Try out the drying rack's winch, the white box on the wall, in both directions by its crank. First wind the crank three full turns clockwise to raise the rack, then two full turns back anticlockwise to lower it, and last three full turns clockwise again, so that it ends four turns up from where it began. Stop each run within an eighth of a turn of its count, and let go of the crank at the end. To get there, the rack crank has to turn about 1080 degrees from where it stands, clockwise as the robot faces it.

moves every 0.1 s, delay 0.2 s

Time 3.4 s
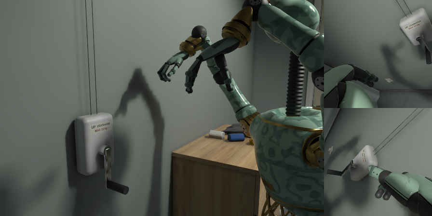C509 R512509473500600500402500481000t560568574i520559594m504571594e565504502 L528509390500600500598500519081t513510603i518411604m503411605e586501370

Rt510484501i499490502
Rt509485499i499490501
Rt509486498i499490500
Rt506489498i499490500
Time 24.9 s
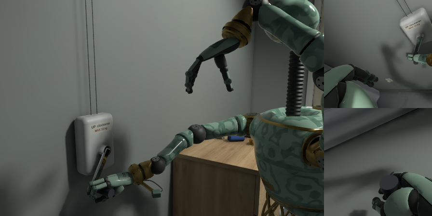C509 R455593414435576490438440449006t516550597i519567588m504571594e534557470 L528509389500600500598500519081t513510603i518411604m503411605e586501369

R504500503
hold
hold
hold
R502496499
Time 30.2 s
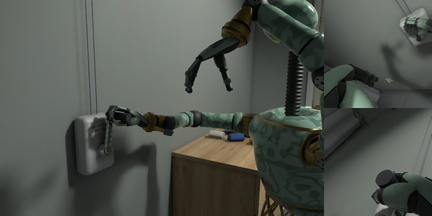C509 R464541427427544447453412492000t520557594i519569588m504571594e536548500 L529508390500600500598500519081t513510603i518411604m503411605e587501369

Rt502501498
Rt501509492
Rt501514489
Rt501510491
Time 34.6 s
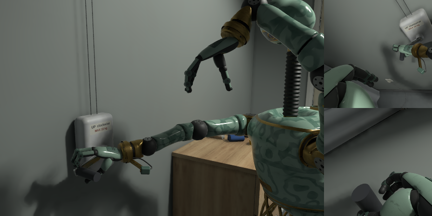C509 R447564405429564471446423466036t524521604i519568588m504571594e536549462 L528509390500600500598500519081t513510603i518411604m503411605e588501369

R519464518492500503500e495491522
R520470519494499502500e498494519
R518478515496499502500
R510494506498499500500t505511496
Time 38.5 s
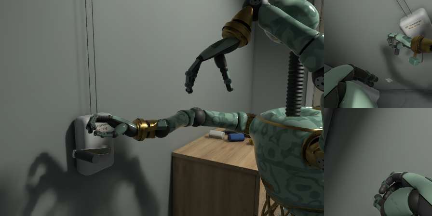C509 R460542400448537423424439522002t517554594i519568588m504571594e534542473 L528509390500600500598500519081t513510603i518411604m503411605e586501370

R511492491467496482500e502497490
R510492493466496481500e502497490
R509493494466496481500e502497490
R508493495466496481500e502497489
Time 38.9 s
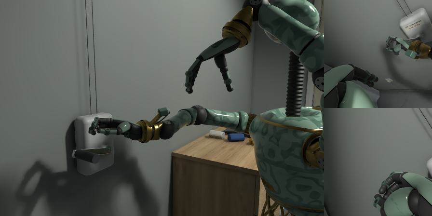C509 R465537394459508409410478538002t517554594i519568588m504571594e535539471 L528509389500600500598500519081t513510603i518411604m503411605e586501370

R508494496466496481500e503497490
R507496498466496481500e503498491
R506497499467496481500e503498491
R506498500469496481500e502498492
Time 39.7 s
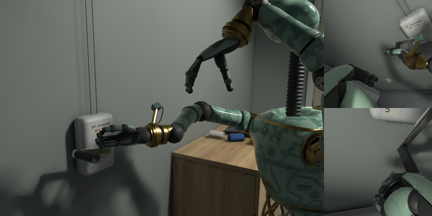C509 R469532392453443432421561503002t517554594i519568588m504571594e538534464 L529509389500600500598500519081t513510603i518411604m503411605e586501370

R504501502479498487500e501501494
R503501503481498489500e502499495
R503501502483498491500
R503501502486498492500e501501495
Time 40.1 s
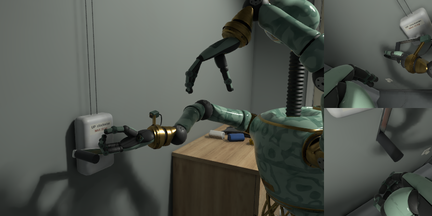C509 R470532392444435449434572481002t517554594i519568588m504571594e538533463 L529509389500600500598500519081t513510603i518411604m503411605e586501370

R502501503490499494500
R502500502493499496500
R502501502496500498500e500503496
R502500502498500499500
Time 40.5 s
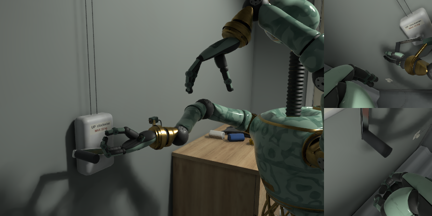C509 R470533393438433460442574466002t517554594i519568588m504571594e539532462 L529509389500600500598500519081t513510603i518411604m503411605e586501370

R502500502
hold
hold
hold
hold
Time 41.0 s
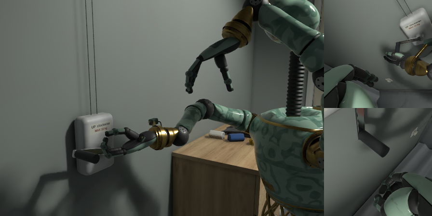C509 R470533393437433462444574463002t517554594i519568588m504571594e539532462 L528509389500600500598500519081t513510603i518411604m503411605e586501370

hold
R502499503
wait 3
R498509501
R495518499501499500500
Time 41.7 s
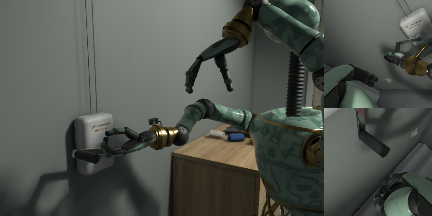C509 R470533393437433462444574464002t517554594i519568588m504571594e539532462 L529509389500600500598500519081t513510603i518411604m503411605e586501370

R493523498502498499500
R490525499502498498500
R487521503502498498500
R486513507502499499500
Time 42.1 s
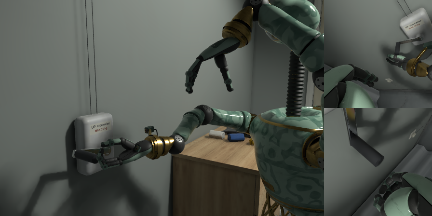C509 R466541392437434459445575464002t517554594i519568588m504571594e538537460 L528509389500600500598500519081t513510603i518411604m503411605e586501370

R485506511502500499500
R485502515502501498500
R485498518502501499500
R486497518501501499500
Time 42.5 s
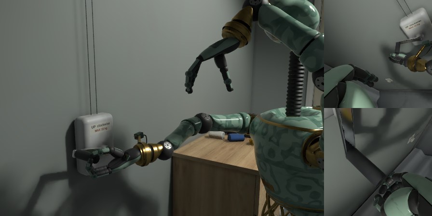C509 R458546394436437457447577466002t517554594i519568588m504571594e538544458 L528509389500600500598500519081t513510603i518411604m503411605e586501370

R490497515
R495498512500501500500
R500499508
R503499504500501500500
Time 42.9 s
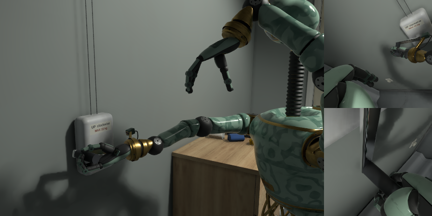C509 R451546400434438456448579468002t517554594i519568588m504571594e537547458 L528509389500600500598500519081t513510603i518411604m503411605e586501370

hold
hold
hold
hold
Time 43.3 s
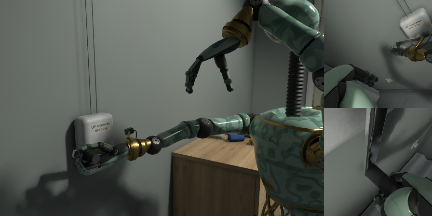C509 R450546401434438457447579468002t517554594i519568588m504571594e538548457 L529509389500600500598500519081t513510603i518411604m503411605e586501370

R504494505499500501500
R504488507497500502500
R505483509495501504500
R507475513493501506500
R510465519491501507500
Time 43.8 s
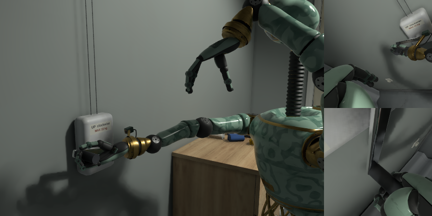C509 R450544401435437458447578467003t517554594i519569588m504571594e537548458 L528509389500600500598500519081t513510603i518411604m503411605e586501370

R514458525489501509500
R519458531488502511500
R522460538487502511500
R526463543487502511500e499492526
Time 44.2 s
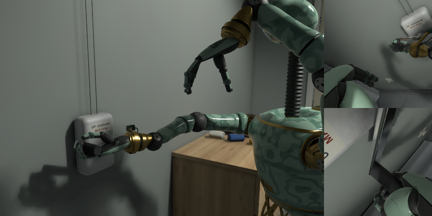C509 R452536405439428467442569457005t518554594i519571587m503572594e535543467 L528509388500600500598500519081t513510603i518411604m503411605e587501370

R529468546487502511500e500496525
R531477548488502510500e501500525
R532486550490503508500e502503525
R530495549493503505500
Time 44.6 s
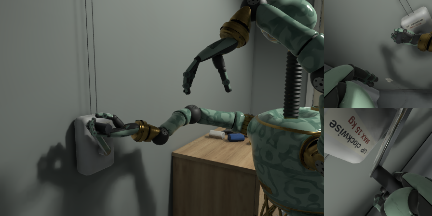C509 R460525418449415485432550446005t518554594i518572588m503573594e534539483 L527509388500600500598499519081t513510603i518411604m503411605e588500370

R528504546496502502500
R525513542
R522519538503502498500
R518524532506502496500
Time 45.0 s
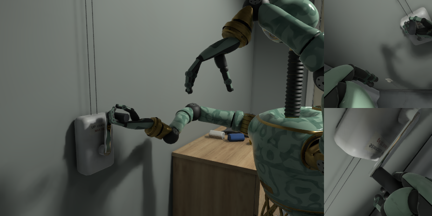C509 R471523435457410498427536441006t518554594i518573588m503572594e537540498 L528509389500600500598500519081t513510603i518411604m503411605e588500371

R514526527510501493500
R510525520514501490500
R505522513517501488500
R500517506518500487500
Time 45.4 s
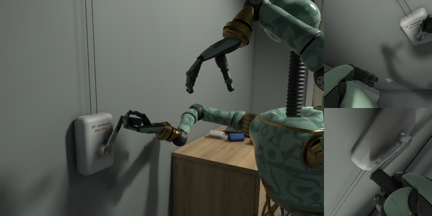C509 R479530446455411493428540443005t518554594i517574589m504571594e542543509 L529509389500600500598500519081t513510603i518411604m503411605e587500371

R497512500519500487500
R493508494519500487500
R490505490518499486500
R490501488517499487500
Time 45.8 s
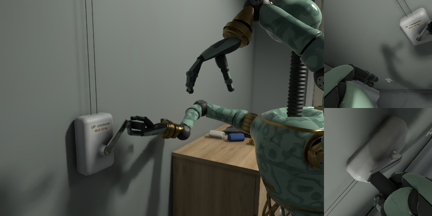C509 R478534446444422474435561455004t518554594i518570591m504571594e545539514 L529509389500600500598500519081t513510603i518411604m503411605e586500371

R492500485517498488500t500501499
R495502486517498489500t500501498
R498506491516499489500t500501498
R503511500515499489500
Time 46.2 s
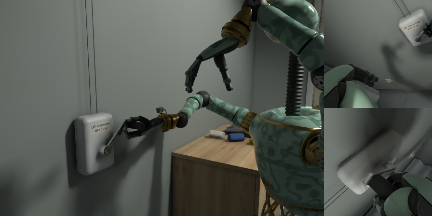C509 R473536441431445453451583474003t517554594i519568588m504571594e547524506 L528509391500600500598500519081t513510603i518411604m503411605e586501369

R507515510515499489500
R510523517515500489500t499504499
R513531522515501489500t500511495 L502500505
R512537521513501490500t500520489
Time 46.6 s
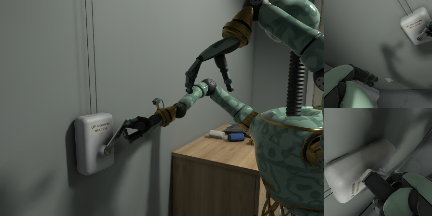C509 R473540439426466442463593492008t517548596i519568588m504571594e551514502 L528509388500600500598500519081t513510603i518411604m503411605e586501369

R508541515512501492500t500524485
R502545506510502493500t500526480
R495548496508502495500t502527476
R490550486505502498500t504526472e473522477
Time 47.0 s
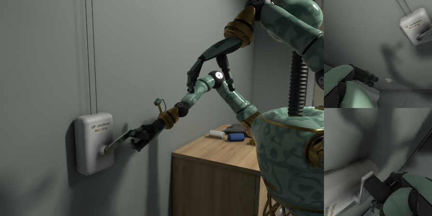C509 R477552445422489438476596514009t516548598i519568588m504571594e555508496 L530509389500600500598500519081t513510603i518411604m503411605e586501370

R488548481502503500500t506523474e471529479
R488544478498503503500t507516482e471537484 L499500502
R485538473494503507500t507507494e471545484
R480533466491503508500t505498503e474549480
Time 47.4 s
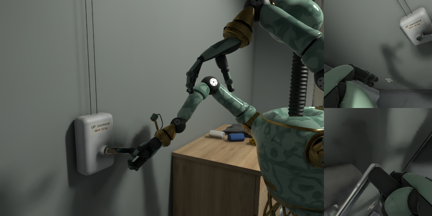C509 R473570440420498441480595524000t516564585i520571588m504571594e546515485 L529509389500600500598500519081t513510603i518411604m503411605e585501370

R476529461490502507500t501486512e481546477
R476522460491502505500t499480513e488539477
R479515462493501503500t498487506e493530482
R486507471t498487505
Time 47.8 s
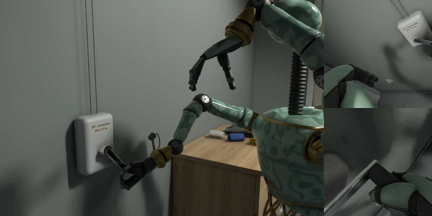C509 R467581432419485443471594517000t528557590i519568588m504571594e536532477 L531508393499600499598501519081t513510603i518411604m503411605e585502370

R493500482t499486504
Rt502493501
Rt507508493
R499496492t505527485
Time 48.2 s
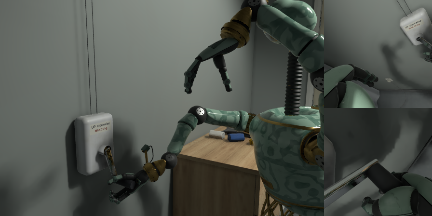C509 R462586423420480443468594512019t529537600i519568588m504571594e535540472 L528509390500600500598500519081t513510603i518411604m503411605e586502368

R496498488498503499500t501525487
R492500482497502499500t497518490
R487501475496501498500t496510494
R483499469495501498500
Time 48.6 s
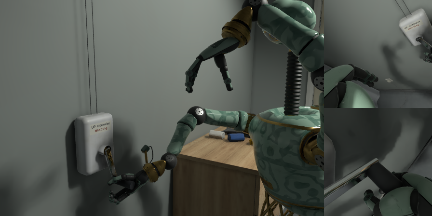C509 R462586423421478443466594510007t535550592i519568588m504571594e534541472 L529508391500600500598500519081t513510603i518411604m503411605e586502368

R483493467494501500500
R484487469493501501500t499503498
R488477475492501501500t502503498
R492467482491501502500t504503497
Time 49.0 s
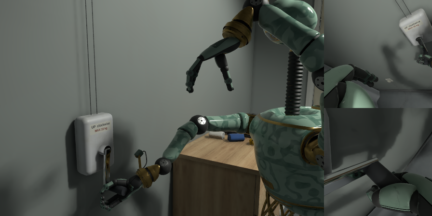C509 R457585413423473442464593504000t533557587i519568588m504571594e535549464 L529509390500600500598500519081t513510603i518411604m503411605e586502368

R495453487490501504500t505502497
R499442492490501505500t506502497
R503437500489501506500t506501497
R506440505487501507500
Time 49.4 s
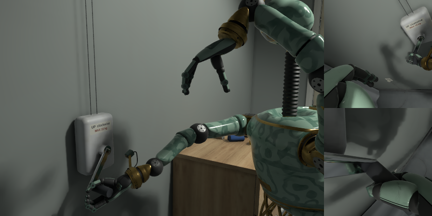C509 R450575403426461445459591490000t536559585i519568588m504571594e537553459 L526509389501600500598499520081t513510603i518411604m503411605e587501368

R505445510486502507500t502500499
R507449514487501508500t501500499
R512451521487501509500t503501498
R514443526486501510500t505502497
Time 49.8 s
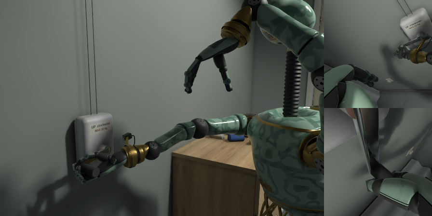C509 R449551400433442455449581471000t542560582i519571587m503572594e536548460 L528509389500600500598500519081t513510603i518411604m503411605e588500369

R517446530486500510500t506502496
R520456534488500509500t505502496e497490522
R518466531491500508500t504503495
R516472528493500506500t503504494
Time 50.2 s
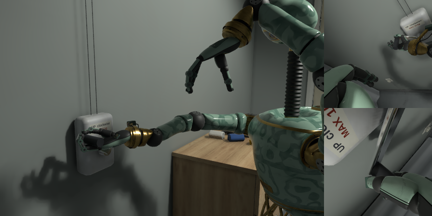C509 R453531407441425469439566455000t548560581i519571587m503572594e534543470 L529509389500600500598500519081t513510603i518411604m503411605e588500370

R511478523
R507482517t501506496
Rt499504497
hold
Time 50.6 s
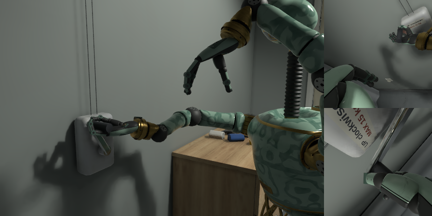C509 R458525414449417476434556449000t553559579i519572587m504572594e534541480 L527509388501600500598499519081t513510603i518411604m503411605e588500370

R505488505500500500500t498503497
Rt497503499
R504488504t495502501 L505500502
hold
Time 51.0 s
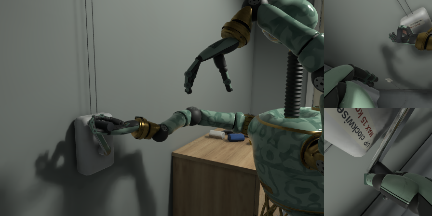C509 R459524415450417478433554449000t552559579i519572587m504572594e534541481 L528509389500600500598500519081t513510603i518411604m503411605e587500371

R505488505
Rt496502500
R505488504t503491507
Rt504475515 L505500502
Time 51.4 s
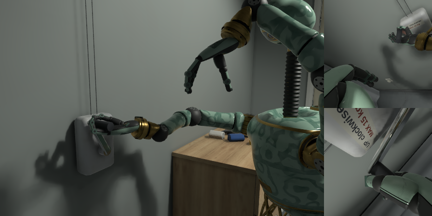C509 R459524415449417477434555449000t549559581i519571587m504571594e534541480 L528509389500600500598500519081t513510603i518411604m503411605e588500370

Rt505471515
Rt495486510
Rt487500505
R506488505t484507502
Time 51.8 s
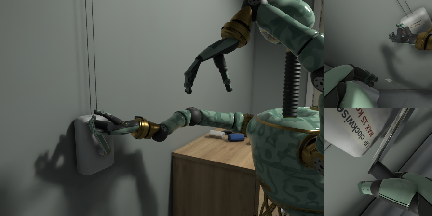C509 R459524414449417476434555449017t552541593i519571587m504571594e534541479 L528509389500600500598500519081t513510603i518411604m503411605e588501369

Rt489509500
Rt486506500
Rt478505499
Rt475504499
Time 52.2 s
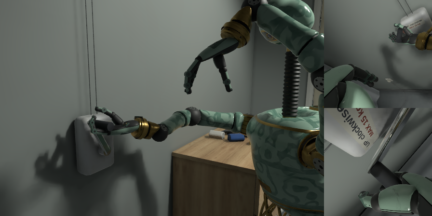C509 R459524414449417476434555449016t537543598i519571587m504571594e534541479 L528509389500600500598500519081t513510603i518411604m503411605e588501369

Rt478504498
hold
hold
R509486510497502502500
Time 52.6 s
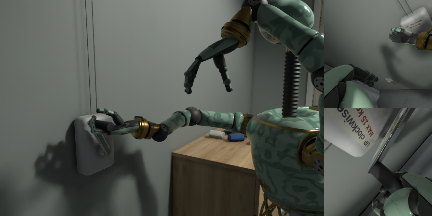C509 R459524414449417476434555449010t510549597i519571587m504571594e534541479 L528509389500600500598500519081t513510603i518411604m503411605e588501369

R513485517494503503500
R517483524492503504500
R522481531491503505500
R526483537491503505500
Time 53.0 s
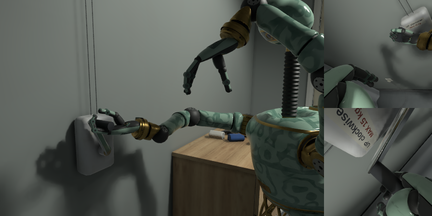C509 R460524416451415481432551447009t506550596i519571587m504571594e534542481 L527509388501600500598499519081t513510603i518411604m503411605e588500369

R528487541493503504500
R529493544495503503500
R532508545496503502500
R533516544499503500500
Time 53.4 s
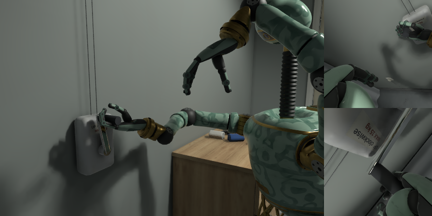C509 R465522425456411493429540443010t506550596i519571587m503572594e533543492 L527509388501600500598499521081t513510603i518411604m503411605e590500371

R530522544503503497500
R523528541507504494500 L500501507500503500500
R515533532511505492500 L494504500500503499500
R509529520514505491500
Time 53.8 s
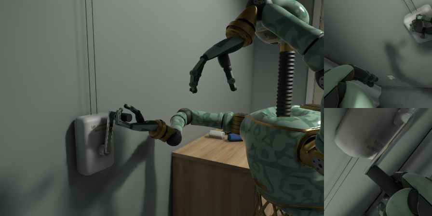C509 R476525437460409496429534438011t506550596i518575590m504571594e531546506 L531508389500600499597501524081t513510603i518411604m503411605e593500375

R505519506516500489500 L503502495501498500500
R497516504517494486500 L506499515499497501500
R489513505516494486500 L504499522498495500500
R484511500517496486500 L499500514
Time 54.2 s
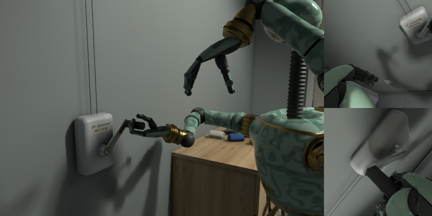C509 R483534445450414486427550454011t506550596i518574590m503571594e545547513 L528509384500600501599499514081t513510603i518411604m503411605e587501368

R482508491518498485500
R485505485518499486500 L496501494501499500500
R491502480518498487500 L500500491
R496503480517498488500t501501498 L504500489
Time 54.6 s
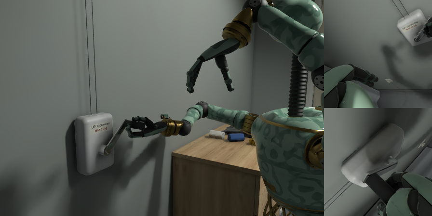C509 R477536444439430464440571463009t506550596i518571589m504571594e546540513 L529509393500600499598500518081t513510603i518411604m503411605e586501372

R500507486516498489500t501503497 L504500489
R503513496516498489500
R506518507515498488500t501503498 L501501498
R509525515514499488500t501504498
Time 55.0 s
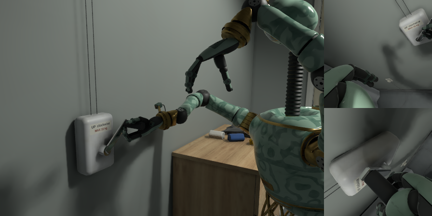C509 R474538438430452447454587482008t507548596i519568588m504571594e546526507 L529509390500600500598500520081t513510603i518411604m503411605e586501369

R512532520513499489500t501507497
R511538519512499489500t501509496
R507542514510499490500t501510495
R502546505509499492500
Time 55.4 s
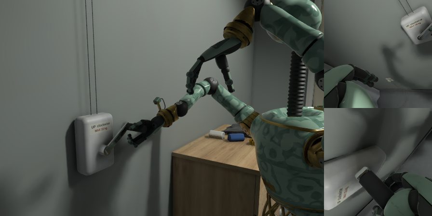C509 R476546441426478436470595502016t509540600i519568588m504571594e553514503 L529509388500600500598500519081t513510603i518411604m503411605e586501369

R496549496507499493500t501513495
R491552488506499495500t501513495e475522484
R488552482504500497500t501513495
R485547475502502499500
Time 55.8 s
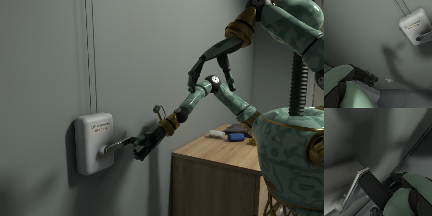C509 R477564442425498434482597518019t510538600i519568588m504571594e548515493 L530509390500600500598500519081t513510603i518411604m503411605e585501370

R481541468500503502500
R477533461497504506500
R474525457494505509500
R474515457490505512500
